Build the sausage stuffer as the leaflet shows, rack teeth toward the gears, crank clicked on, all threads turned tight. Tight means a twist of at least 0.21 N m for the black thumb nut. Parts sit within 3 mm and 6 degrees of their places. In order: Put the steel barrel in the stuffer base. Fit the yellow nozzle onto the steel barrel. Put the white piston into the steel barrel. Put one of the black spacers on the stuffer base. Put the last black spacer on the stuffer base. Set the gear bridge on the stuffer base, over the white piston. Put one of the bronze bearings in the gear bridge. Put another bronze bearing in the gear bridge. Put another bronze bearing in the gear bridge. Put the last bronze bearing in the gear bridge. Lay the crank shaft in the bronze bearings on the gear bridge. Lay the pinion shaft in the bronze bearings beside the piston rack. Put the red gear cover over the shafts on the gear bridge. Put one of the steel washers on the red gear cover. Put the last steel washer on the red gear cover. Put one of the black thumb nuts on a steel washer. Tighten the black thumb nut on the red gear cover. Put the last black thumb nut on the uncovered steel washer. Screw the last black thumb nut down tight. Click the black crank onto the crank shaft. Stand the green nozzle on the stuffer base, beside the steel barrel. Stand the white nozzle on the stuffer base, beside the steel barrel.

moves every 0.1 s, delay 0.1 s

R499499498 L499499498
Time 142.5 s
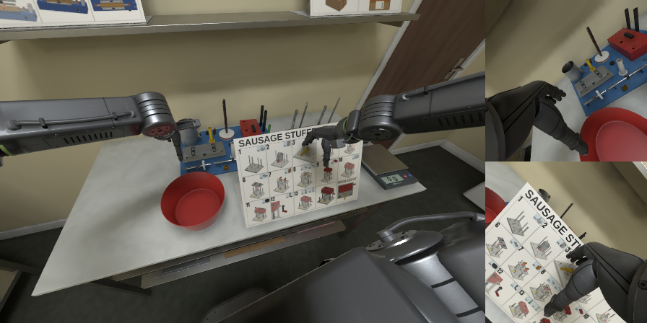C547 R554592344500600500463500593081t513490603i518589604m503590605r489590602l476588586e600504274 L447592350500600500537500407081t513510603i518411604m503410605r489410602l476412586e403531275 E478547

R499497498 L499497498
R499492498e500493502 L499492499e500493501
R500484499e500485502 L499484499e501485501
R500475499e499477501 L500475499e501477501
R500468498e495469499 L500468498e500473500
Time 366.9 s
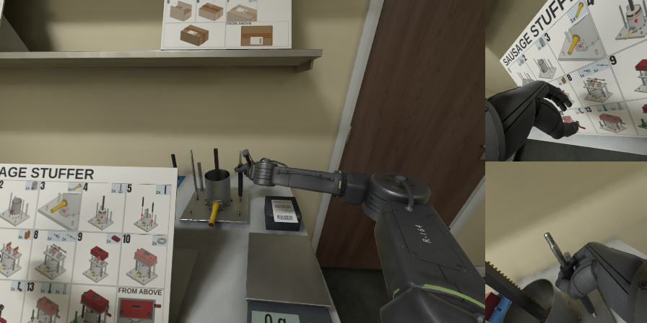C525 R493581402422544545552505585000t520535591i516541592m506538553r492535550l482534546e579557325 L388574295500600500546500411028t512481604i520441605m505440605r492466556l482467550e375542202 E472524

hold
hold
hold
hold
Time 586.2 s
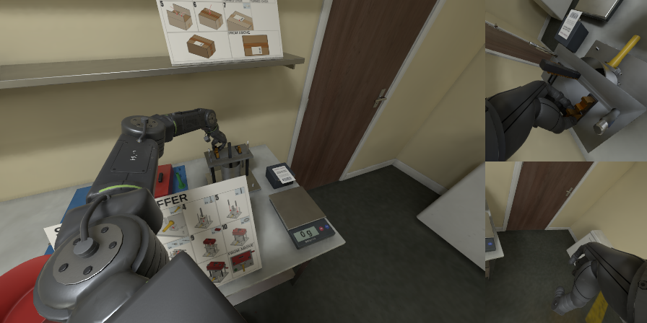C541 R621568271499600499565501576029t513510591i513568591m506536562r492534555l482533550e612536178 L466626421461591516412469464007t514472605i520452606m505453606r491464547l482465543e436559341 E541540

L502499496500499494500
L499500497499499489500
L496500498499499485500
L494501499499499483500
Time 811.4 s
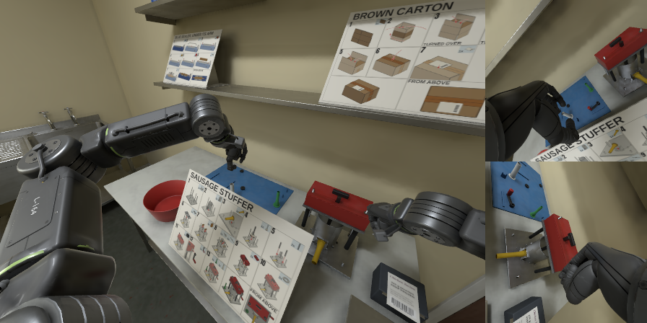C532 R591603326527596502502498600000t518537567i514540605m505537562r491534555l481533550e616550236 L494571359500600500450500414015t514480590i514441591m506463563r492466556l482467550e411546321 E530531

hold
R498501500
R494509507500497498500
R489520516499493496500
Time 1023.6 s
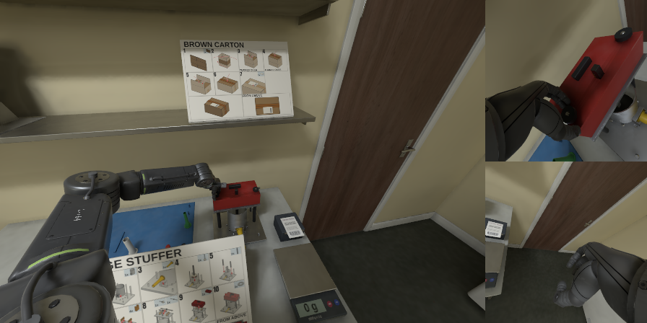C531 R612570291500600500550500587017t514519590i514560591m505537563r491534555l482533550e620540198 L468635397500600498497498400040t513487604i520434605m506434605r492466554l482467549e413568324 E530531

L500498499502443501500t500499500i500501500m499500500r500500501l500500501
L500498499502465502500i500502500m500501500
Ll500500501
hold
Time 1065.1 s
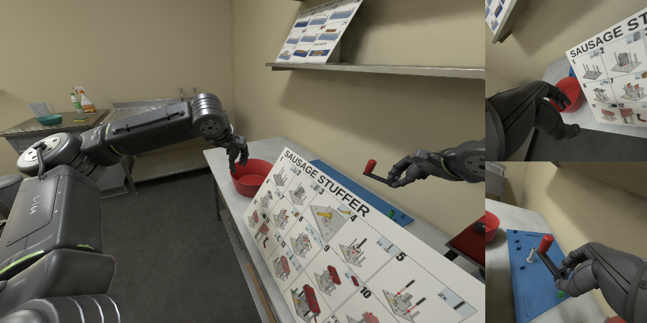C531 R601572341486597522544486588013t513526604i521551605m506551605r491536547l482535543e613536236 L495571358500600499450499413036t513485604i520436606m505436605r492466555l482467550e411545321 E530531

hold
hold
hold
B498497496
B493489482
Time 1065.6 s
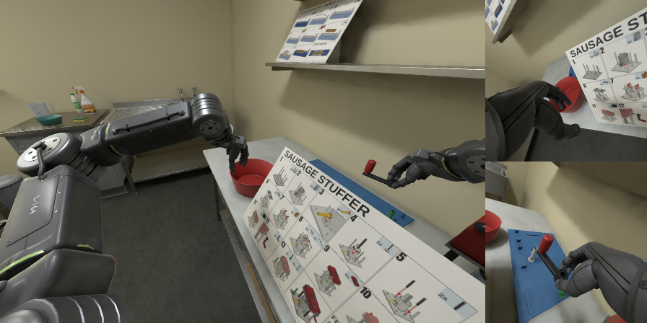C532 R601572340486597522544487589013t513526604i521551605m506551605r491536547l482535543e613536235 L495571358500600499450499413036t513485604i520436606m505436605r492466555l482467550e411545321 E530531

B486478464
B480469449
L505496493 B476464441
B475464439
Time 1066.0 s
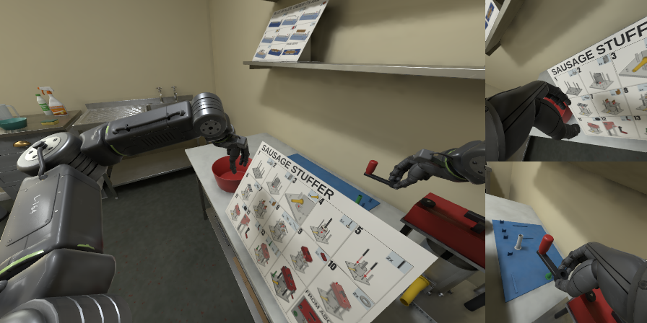C532 R602572339486597521544487589013t513526604i521551605m506551605r491536547l482535543e612536238 L496571357500600499450499413036t513485604i520436606m505436605r492466555l482467550e408545320 E530531

B478467446
R494499502 B484475459
Rt504525489i497486494 B491486476
hold
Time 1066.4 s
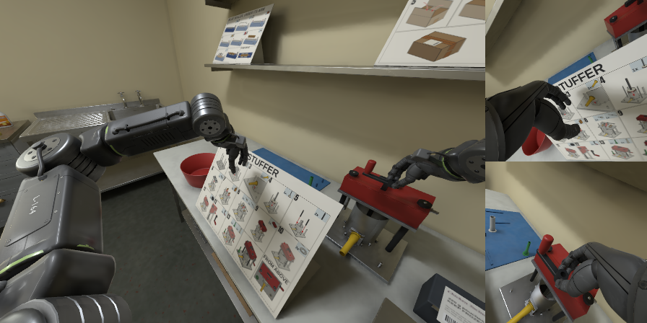C531 R600572340486596522544486589013t513526604i521551605m506551605r491536547l482535543e611536239 L494570359499600500450500413036t513485604i520436606m505436605r492466555l482467550e409545323 E530531

hold
hold
hold
hold
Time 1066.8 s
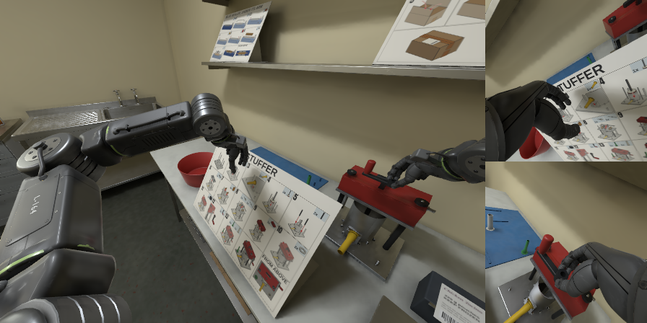C532 R601572340486597521544487589013t514526604i521551605m506551605r491536547l482535543e614536234 L495571358500600499450499413036t513485604i520436606m505436605r492466555l482467550e412545320 E530531

hold
hold
hold
R495511495500501500500
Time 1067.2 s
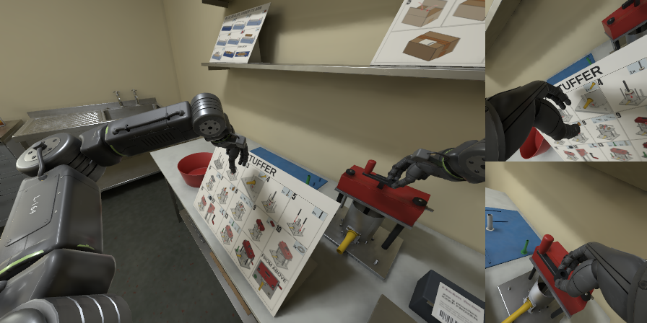C531 R601572340486597522544487589013t514526604i521551605m506551605r491536547l482535543e613536235 L495571358500600500450499413036t513485604i520436606m505436605r492466555l482467550e411545321 E530531

R491523490500503500500
R486539483501504500500
R483549480501506500500
R480556478501506500500e507518496
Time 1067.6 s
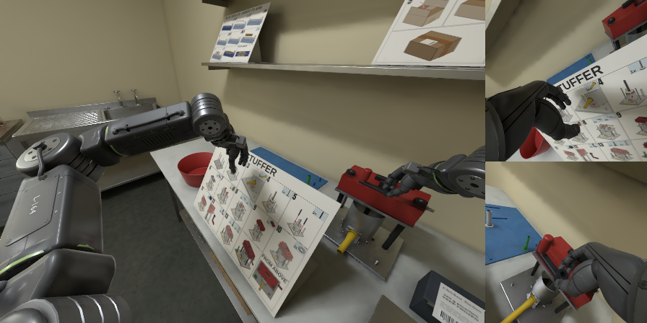C532 R598580337487597522547486587013t514526604i521551605m506551605r491536547l482535543e614537234 L495571358500600499450499413036t513485604i520436606m505436605r492466555l482467550e411545321 E530531

R479559477500506500500e506519498
R478560477500506500500
R478560476500506501500
R478560476500507500500
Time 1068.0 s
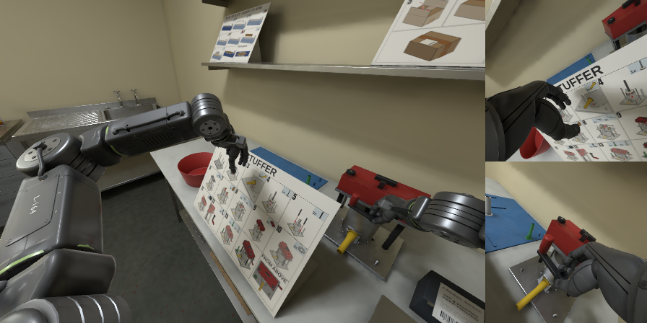C532 R591599330489597524553486583013t514526604i521551605m506551605r491536547l482535543e616544233 L495571358500600499450499413036t513485604i520436606m505436605r492466555l482467550e411545321 E530531

R478559476501507500500e502532507
R478559477501507500500e499532511
R478559477501506500500e498535512
R478560477500506501500e496539511
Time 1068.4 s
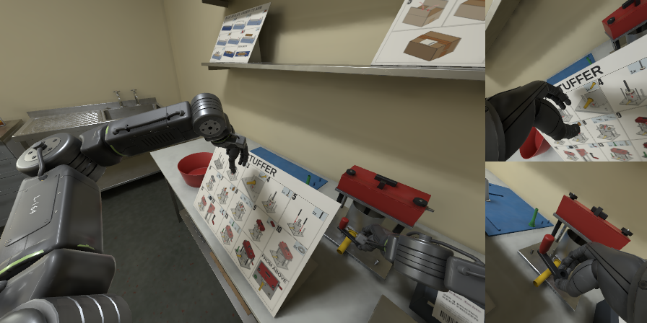C532 R585619323491596525560485579013t514526604i521551605m506551605r491536547l482535543e617554235 L495571358500600499450499413036t513485604i520436606m505436605r492466555l482467550e411545321 E530531

R479559477500506500500e494539512
R481552479501506500500e492536512
R484543483501505500500
R489527489
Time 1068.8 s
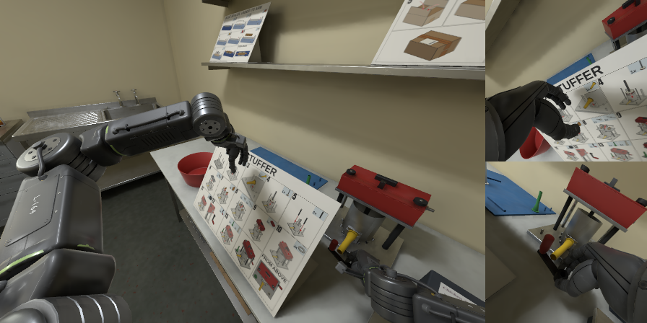C532 R578637316493596526565485575013t514526604i521551605m506551605r491536547l482535543e616566238 L495571358500600499450499413036t513485604i520436606m505436605r492466555l482467550e411545321 E530531

R494515493
hold
R500501498
hold
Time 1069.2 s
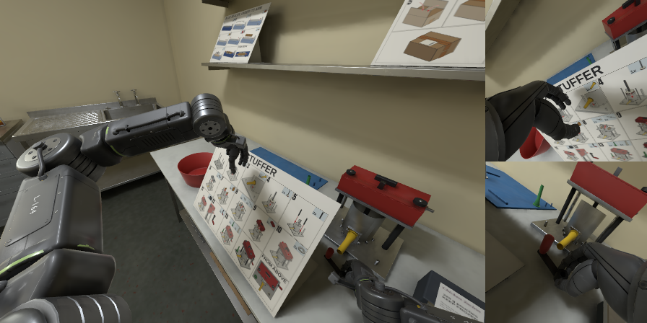C532 R576643314493596526566485573013t514526604i521551605m506551605r491536547l482535543e615571240 L495571358500600499450499413036t513485604i520436606m505436605r492466555l482467550e411545321 E530531

hold
R500499499
hold
R501499499
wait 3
Rt502524490i496485494
hold
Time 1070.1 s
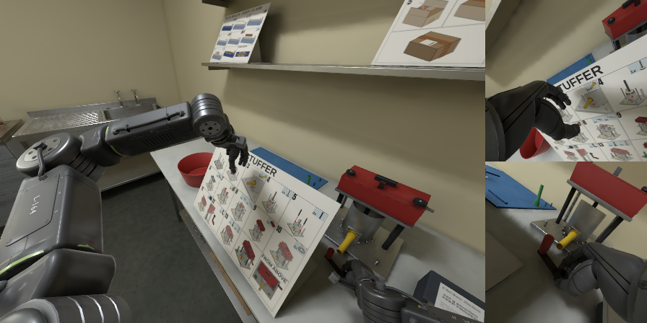C532 R577643314493596526566485573013t514526604i521551605m506551605r491536547l482535543e615571239 L495571358500600499450499413036t513485604i520436606m505436605r492466555l482467550e411545321 E530531

hold
hold
hold
R500504499499500500500
R500507500498499500500
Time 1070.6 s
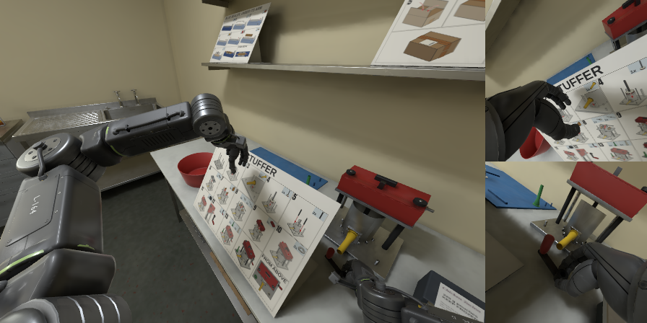C532 R577643314493596526566485573013t514526604i521552605m506551605r491536547l482535543e615571239 L495571358500600499450499413036t513485604i520436606m505436605r492466555l482467550e411545321 E530531

R500510500497498500500
R500510500497498500500
R500508499
R500504499
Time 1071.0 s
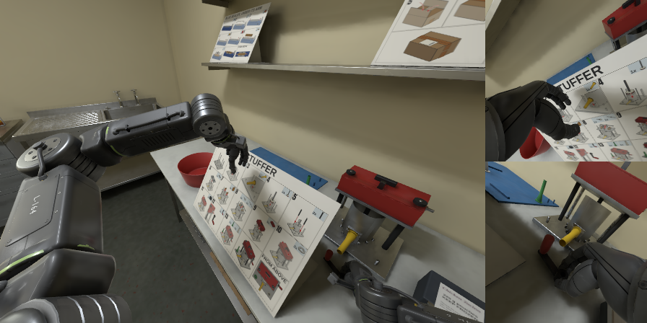C532 R577646315493597523565487575013t514526604i521552605m506551605r491536547l482535543e614572240 L495571358500600499450499413036t513485604i520436606m505436605r492466555l482467550e411545321 E530531

hold
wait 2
R500501499
R500502499
R500504499499500500500
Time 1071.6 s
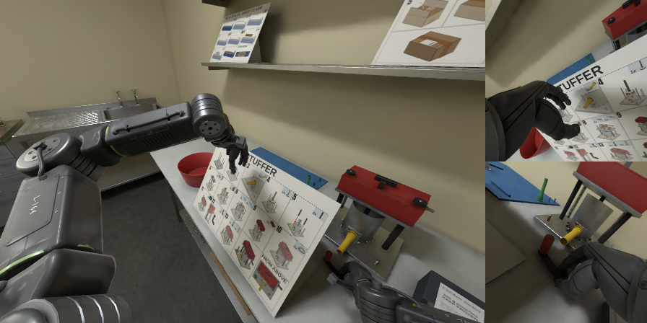C532 R577647315493597522565488575013t514526604i521552605m506551605r491536547l482535543e614573240 L495571358500600499450499413036t513485604i520436606m505436605r492466555l482467550e411545321 E530531

R500505499
R500506498
R500499499500500500500
hold
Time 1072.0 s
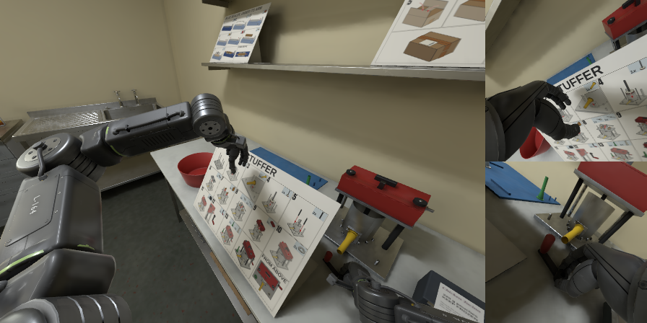C531 R577648315493597522565488575013t514526604i521551605m506551605r491536547l482535543e614574241 L495571358500600499450499413036t513485604i520436606m505436605r492466555l482467550e411545321 E530531

R500499499
hold
hold
hold
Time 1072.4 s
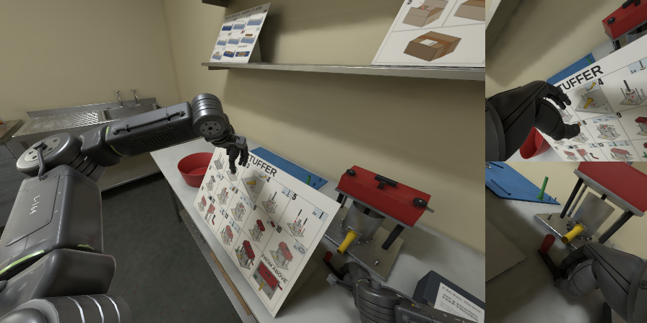C532 R577648315493597522565488575013t514526604i521551605m506551605r491536547l482535543e614574240 L495571358500600499450499413036t513485604i520436606m505436605r492466555l482467550e411545321 E530531

Rt501522492i497487495m499490496
Rt500510497i499494498m499495498
Rt500499500i500501500m501500500
Rm500501500
Rt500499500i500502500m500502500
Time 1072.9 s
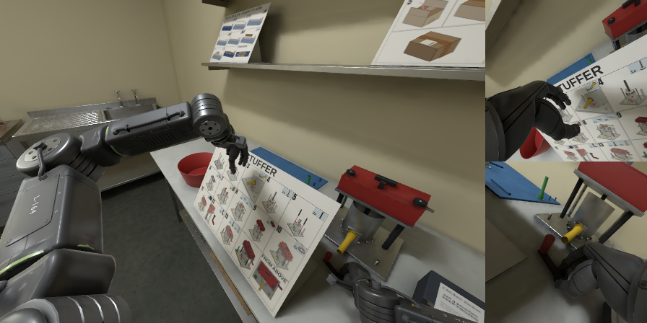C532 R577648315493597522565488575015t514524604i521552605m506551605r491536547l482535543e614574240 L495571358500600499450499413036t513485604i520436606m505436605r492466555l482467550e411545321 E530531

Rt500499500i500502500m500502500
Rt500497500i500504500m500504500
Rt499492500i499510500m500511500r500499503l500498502
Rl500499502
Rm499506500r500498506l500498505
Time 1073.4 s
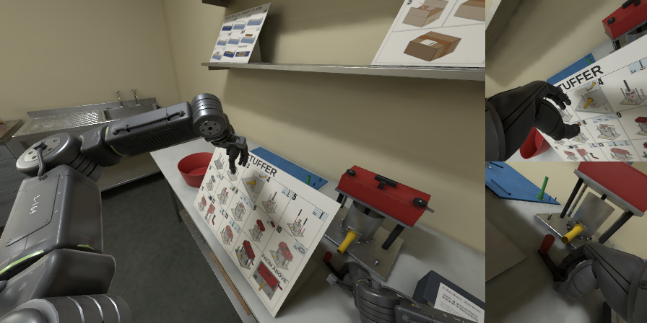C532 R577648315493597522565488575025t514520604i521558605m506558605r491536547l482535543e614573241 L495571358500600499450499413036t513485604i520436606m505436605r492466555l482467550e411545321 E530531

Rr500499503l500500503
hold
Rr500500502l501500501
Rr500499502
Rr500500502l500500501
Rr500500502l500500501
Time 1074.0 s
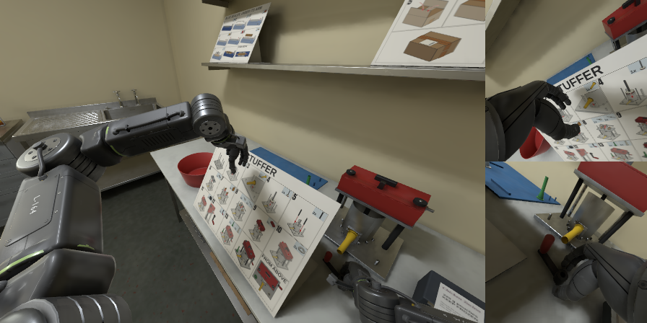C532 R577648315493597522565488575036t513515604i520564605m505564605r492533554l482533548e614573241 L495571358500600499450499413036t513485604i520436606m505436605r492466555l482467550e411545321 E530531

Rl500500501
hold
Rl500500501
R500497499
R500489499500499499500
R500483499501496499500
R500484499501489497500
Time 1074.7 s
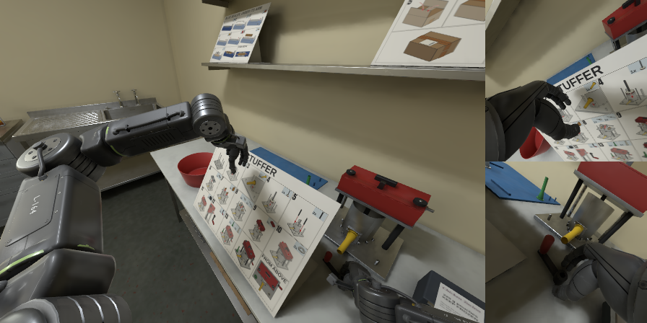C532 R577647315493597522565488575037t513515604i520564605m505564605r492534555l482533550e614573240 L495571358500600499450499413036t513485604i520436606m505436605r492466555l482467550e411545321 E530531

R500488499502482496500
R500493498502478495500e507488488
R500496498502476495500e507487488
R500497498503475495500e506490488
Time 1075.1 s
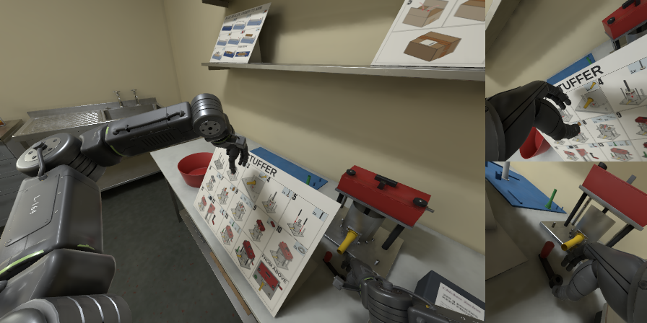C532 R577643315493597522551485584037t513515604i520564605m505564605r492534555l482533550e616570237 L495571358500600499450499413036t513485604i520436606m505436605r492466555l482467550e411545321 E530531

R500498499503475494500
R500498498503475494500
R500498499502475494500
R500498498502475495500
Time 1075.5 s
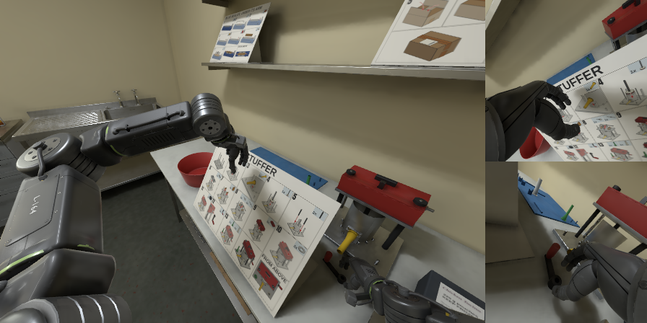C532 R576642315493597523525479595037t513515604i520564605m505564605r492534555l482533550e618566233 L495571358500600499450499413036t513485604i520436606m505436605r492466555l482467550e411545321 E530531

R500498499502475495500e502489496
R500498499502475495500
R500498499502475494500
R500498499502476494500
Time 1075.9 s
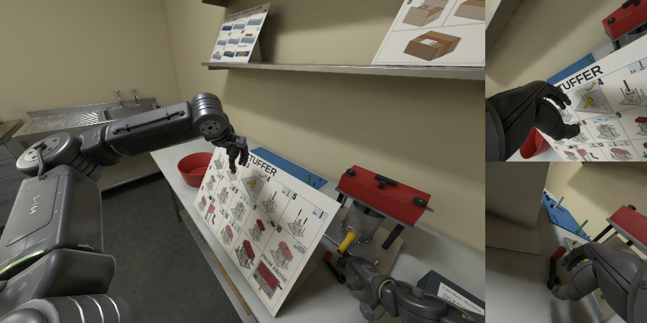C532 R576641315493597523496477597037t513515604i520564605m505564605r492534555l482533550e619563231 L495571358500600499450499413036t513485604i520436606m505436605r492466555l482467550e411545321 E530531

R500499498503476494500
R500498499503475495500
R500499498502475495500
R500498499502475495500
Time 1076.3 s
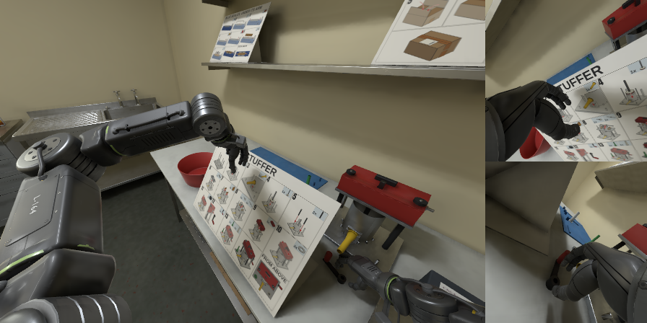C532 R576641314493597524468475592037t513515604i520564605m505564605r492534555l482533550e619560231 L495571358500600499450499413036t513485604i520436606m505436605r492466555l482467550e411545321 E530531

R500499498502475494500
R500498499502476494500
R500498499502476494500
R499498499502475495500
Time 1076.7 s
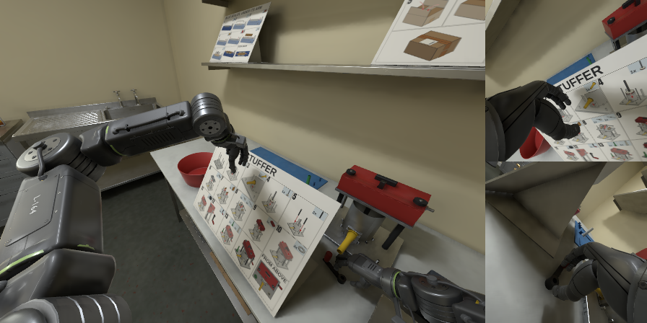C532 R576641314492597524443476578037t513515604i520564605m505564605r492534555l482533550e618557234 L495571358500600499450499413036t513485604i520436606m505436605r492466555l482467550e411545321 E530531

R499498499502475495500
R500499499502475494500
R500499499502476494500e495502512
R500499499502476494500
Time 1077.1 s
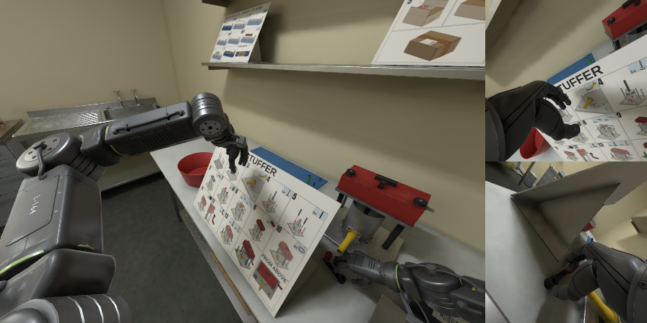C532 R576640314491597524422478559037t513515604i520564605m505564605r492534555l482533550e616556237 L495571358500600499450499413036t513485604i520436606m505436605r492466555l482467550e411545321 E530531

R500498498502475494500
R500498499503475494500
R500498499503475495500e495507511
R499499499502475495500
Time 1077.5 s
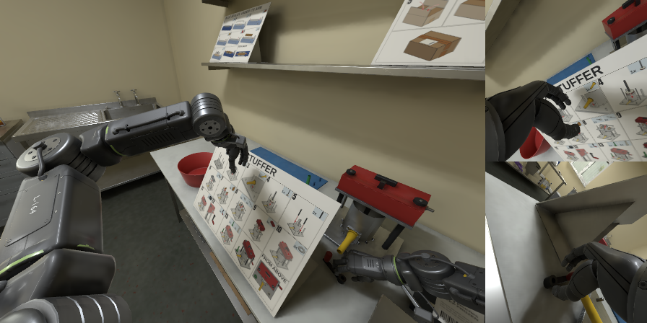C532 R576640314491597524408483534037t513515604i520564605m505564605r492534555l482533550e615556240 L495571358500600499450499413036t513485604i520436606m505436605r492466555l482467550e411545321 E530531

R499499499502476494500
R500499499502476494500
R500499498502476494500
R500498498502479495500
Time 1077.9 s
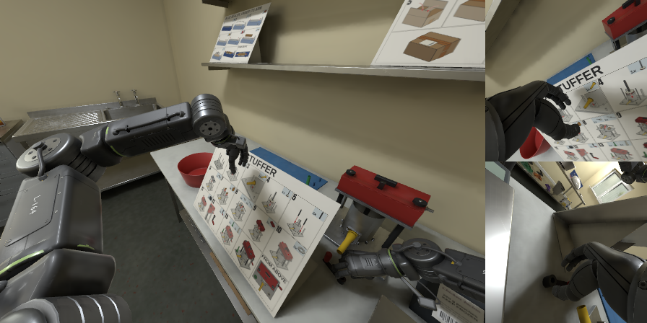C532 R576640314491597524401488507037t513515604i520564605m505564605r492534555l482533550e613558244 L495571358500600499450499413036t513485604i520436606m505436605r492466555l482467550e411546321 E530531

R500498499501483496500
hold
hold
hold
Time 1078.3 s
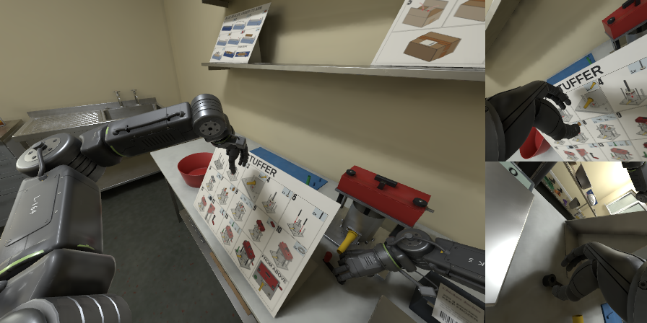C532 R576640314490597524401493487037t513515604i520564605m505564605r492534555l482533550e611558248 L495571358500600499450499413036t513485604i520436606m505436605r492466555l482467550e411546321 E530531

hold
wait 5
R500501499
R500509499501501500500
R500518500501503500500
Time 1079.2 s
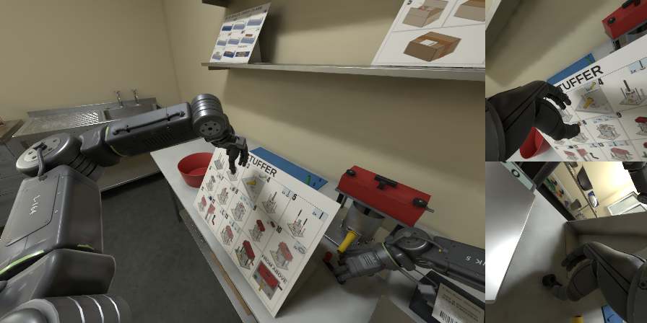C532 R576640314490597523401493486037t513515604i520564605m505564605r492534555l482533550e610558249 L495571358500600499450499413036t513485604i520436606m505436605r492466555l482467550e411546321 E530531

R500522500
R500521500
R500514500
hold
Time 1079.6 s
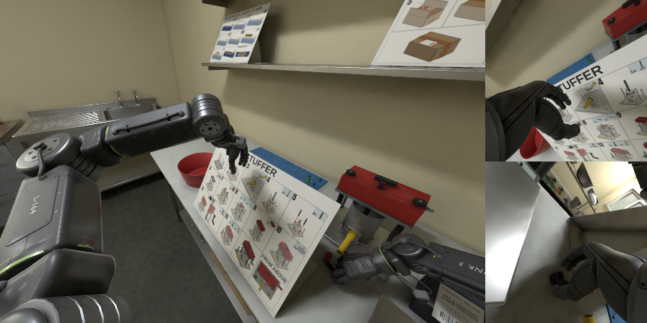C532 R576646315491597524401493488037t513515604i520564605m505564605r492534555l482533550e610562249 L495571358500600499450499413036t513485604i520436606m505436605r492466555l482467550e411546321 E530531

R500502499
hold
hold
Rt499505500i500495500m500495500
hold
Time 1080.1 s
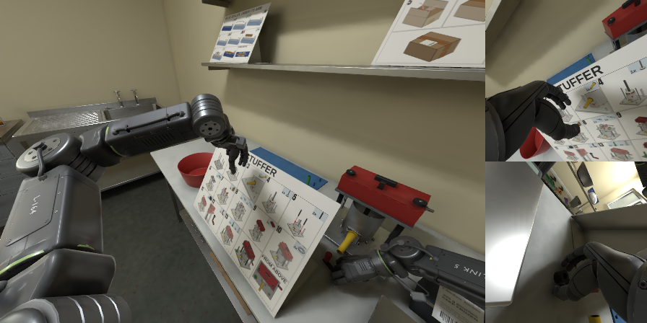C532 R576648315491597524401494488037t513515604i520564605m505564605r492534555l482533550e610564250 L495571358500600499450499413036t513485604i520436606m505436605r492466555l482467550e411546321 E530531

Rt500505500i500495500m500495500
Rt500504500i500495500m500494500
Rt500504500i500495500m500495500
Rt500504500i500495500m500494500
